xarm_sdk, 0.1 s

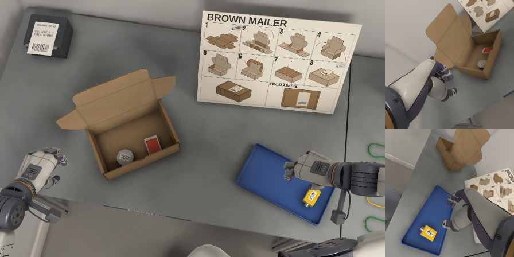R 287 -329 127, 1 -1 -100, 72 69 0, 42, tips 15 18 125, 24 75 125, 6 75 125, -10 40 66, -21 39 60. L 495 269 158, 18 -12 -98, -82 53 -21, 26, tips 15 -26 125, 21 -67 126, 4 -67 125, -12 -68 122, -27 -70 109. Camera 129 4 1245, 32 -9 -94, -29 -96 -1
right.set_servo_cartesian([287.2, -328.9, 126.9, 179.9, 0.5, 133.7])
right.set_gripper_position(372)
right.move_thumb(15.0, 18.2, 124.7)
right.move_index(23.8, 75.4, 125.1)
right.move_middle(6.0, 75.1, 125.4)
right.move_ring(-9.8, 40.2, 65.8)
right.move_little(-21.3, 39.1, 59.6)
left.set_servo_cartesian([494.6, 268.9, 157.9, -167.8, -0.2, -123.0])
left.set_gripper_position(233)
left.move_thumb(14.7, -26.0, 124.6)
left.move_index(20.5, -67.2, 125.8)
left.move_middle(4.4, -67.3, 125.5)
left.move_ring(-12.2, -67.8, 121.6)
left.move_little(-27.3, -69.6, 109.0)

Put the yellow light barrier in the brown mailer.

right.set_servo_cartesian([262.4, -361.3, 111.9, 180.2, 0.1, 129.1])
right.set_gripper_position(373)
right.move_thumb(15.1, 17.9, 124.7)
right.move_middle(6.0, 75.3, 125.5)
right.move_little(-21.0, 39.1, 59.7)
left.set_servo_cartesian([493.7, 268.1, 158.6, -167.8, 0.0, -123.1])
left.move_thumb(14.8, -26.2, 124.3)
left.move_index(20.6, -67.1, 125.8)
left.move_middle(4.4, -67.2, 125.5)
left.move_ring(-12.2, -67.9, 121.5)
left.move_little(-27.4, -69.8, 109.0)
